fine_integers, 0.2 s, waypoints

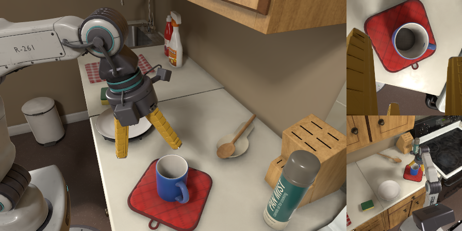R 429 -153 186, 23 -10 -97, 57 -79 22, 101. Camera 329 -511 536, 31 74 -60, 92 -38 1
42947,-15333,18615,28129,9241,2880,10080

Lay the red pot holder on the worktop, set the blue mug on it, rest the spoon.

42723,-15270,18953,28153,9263,2805,10028
